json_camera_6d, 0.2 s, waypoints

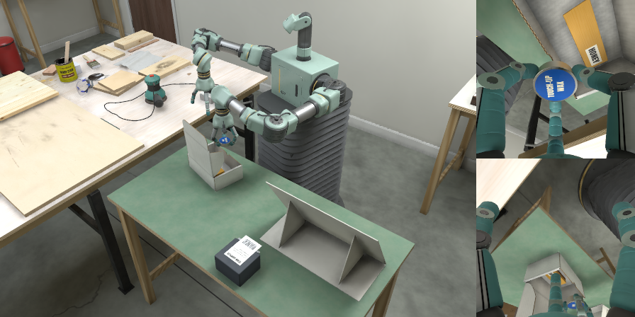R -152 -267 2062, 5 78 62, 91 22 -35, 142, tips 0 -82 147, 71 41 147, -71 41 147. L -60 -78 1880, 4 78 62, -81 39 -44, 48, tips 0 31 146, 28 -16 146, -28 -16 145. Base. Camera 1236, -4 -79 -62
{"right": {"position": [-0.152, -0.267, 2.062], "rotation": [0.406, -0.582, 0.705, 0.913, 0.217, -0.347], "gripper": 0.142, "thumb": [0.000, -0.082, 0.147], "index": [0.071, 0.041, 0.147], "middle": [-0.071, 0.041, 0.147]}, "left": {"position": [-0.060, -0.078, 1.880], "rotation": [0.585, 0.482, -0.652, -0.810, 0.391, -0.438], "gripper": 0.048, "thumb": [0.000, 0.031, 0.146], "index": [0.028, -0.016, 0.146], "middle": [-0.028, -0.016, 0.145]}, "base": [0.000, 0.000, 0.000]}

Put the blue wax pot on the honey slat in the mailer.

{"right": {"position": [-0.151, -0.260, 2.068], "rotation": [0.406, -0.582, 0.705, 0.913, 0.217, -0.347], "gripper": 0.142, "thumb": [0.000, -0.082, 0.146], "index": [0.071, 0.041, 0.147], "middle": [-0.071, 0.041, 0.147]}, "left": {"position": [-0.061, -0.071, 1.885], "rotation": [0.585, 0.482, -0.652, -0.810, 0.391, -0.437], "gripper": 0.033, "thumb": [0.000, 0.002, 0.133], "index": [-0.007, 0.006, 0.124], "middle": [0.007, 0.006, 0.123]}, "base": [0.000, 0.000, 0.000]}
